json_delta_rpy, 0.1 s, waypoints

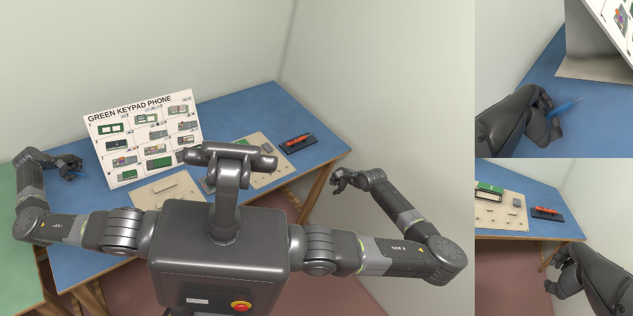R 435 -421 75, 0 17 -99, 100 0 0, 32, tips 15 24 124, 21 70 125, 4 71 125, -13 71 122, -28 73 109. L 430 614 -7, -3 -18 -98, -99 16 0, 8, tips 17 -30 106, 18 -64 107, 6 -43 74, -10 -40 66, -22 -39 60. Base. Camera -316 1 1015, 67 -2 -74, 6 -99 9

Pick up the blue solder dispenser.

{"right": {"position": {"x": 0.0, "y": -0.5, "z": -0.2}, "rotation": {"roll": -0.3, "pitch": -0.3, "yaw": -0.5}, "grip": 0.32, "thumb": {"thumb_x": 0.0, "thumb_y": 0.4, "thumb_z": 0.2}, "index": {"index_x": 0.0, "index_y": -0.3, "index_z": -0.1}, "middle": {"middle_x": 0.0, "middle_y": -0.4, "middle_z": 0.1}, "ring": {"ring_x": 0.0, "ring_y": 0.2, "ring_z": 0.0}, "little": {"little_x": 0.1, "little_y": -0.2, "little_z": 0.5}}, "left": {"position": {"x": -0.1, "y": 0.1, "z": 0.0}, "rotation": {"roll": 0.0, "pitch": 0.0, "yaw": 0.5}, "grip": 0.01, "thumb": {"thumb_x": 0.0, "thumb_y": -5.0, "thumb_z": 0.0}, "index": {"index_x": 0.0, "index_y": 5.0, "index_z": 0.0}, "middle": {"middle_x": 0.0, "middle_y": 0.0, "middle_z": 0.3}, "ring": {"ring_x": 0.0, "ring_y": 0.0, "ring_z": 0.2}, "little": {"little_x": 0.2, "little_y": 0.3, "little_z": -0.7}}, "base": {"forward": 0.0, "left": 0.1, "turn_left": 0.0}}
